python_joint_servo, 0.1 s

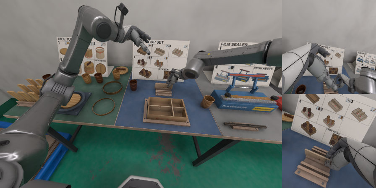R joints 99 54 -110 87 -99 29 -110, 716 -123 47, 0 29 -96, 100 1 0, 1, tips 17 41 134, 26 57 136, 7 58 135, -11 46 60. L joints 62 39 -13 105 -123 77 -104, 652 32 332, 17 -79 -59, -99 -12 -11, 104, tips 9 10 133, 26 -112 135, 7 -113 135, -11 -43 72. Torso joints 592. Base. Head 6 43. Camera 138 9 495, 72 8 -69, 11 -99 0
right.servo_j([1.733, 0.941, -1.921, 1.516, -1.722, 0.500, -1.913])
right.gripper.move(0.001)
right.move_thumb(0.017, 0.041, 0.134)
right.move_index(0.026, 0.057, 0.136)
right.move_middle(0.007, 0.058, 0.135)
right.move_ring(-0.011, 0.046, 0.060)
left.servo_j([1.074, 0.677, -0.229, 1.834, -2.142, 1.349, -1.821])
left.gripper.move(0.104)
left.move_thumb(0.009, 0.010, 0.133)
left.move_index(0.026, -0.112, 0.135)
left.move_middle(0.007, -0.113, 0.135)
left.move_ring(-0.011, -0.043, 0.072)
torso.move(0.592)
base.move(0.000, 0.000, 0.000)
head.move(0.111, 0.759)

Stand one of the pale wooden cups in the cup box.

right.servo_j([1.746, 0.951, -1.913, 1.519, -1.696, 0.515, -1.936])
right.move_thumb(0.016, 0.053, 0.130)
right.move_index(0.024, 0.049, 0.133)
right.move_middle(0.006, 0.054, 0.133)
left.servo_j([1.062, 0.697, -0.226, 1.842, -2.145, 1.359, -1.809])
left.gripper.move(0.093)
left.move_thumb(0.010, 0.001, 0.134)
left.move_index(0.026, -0.104, 0.136)
left.move_middle(0.007, -0.106, 0.135)
left.move_ring(-0.011, -0.043, 0.071)
